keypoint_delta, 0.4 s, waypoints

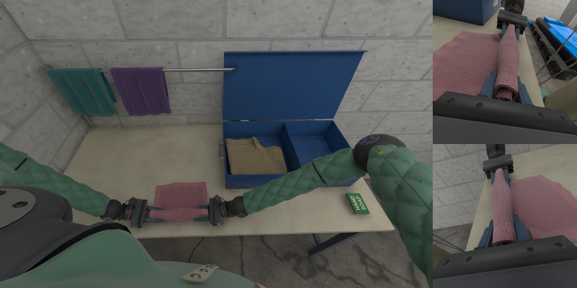R -87 843 301, -92 38 -3, -4 -4 100, 35. L -249 844 297, 92 39 3, 2 4 -100, 35. Base. Head 20 49. Camera 860, 0 76 65, 100 0 0

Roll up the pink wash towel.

R500500500499501506500501495 L500501500499500506499500494 B500500500
